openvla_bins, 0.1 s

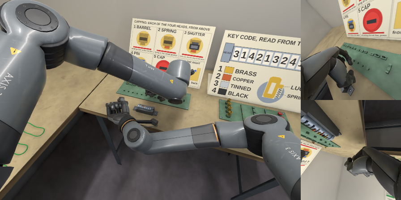R -142 -17 580, -29 -92 26, -59 38 71, 0, tips 38 63 102, 25 42 64, 6 40 65, -13 37 59. L 28 -13 651, -1 69 72, 70 52 -49, 5, tips 17 -31 108, 25 -61 109, 6 -44 74, -13 -41 67. Base. Head 6 46. Camera 1323, 0 -69 -72

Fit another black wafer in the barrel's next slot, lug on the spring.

128 128 128 128 128 128 0 128 128 128 128 128 128 128 128 128 128 128 128 133 124 133 128 141 143 14 128 128 128 128 128 128 128 128 128 128 128 128 128 128 128 128 128
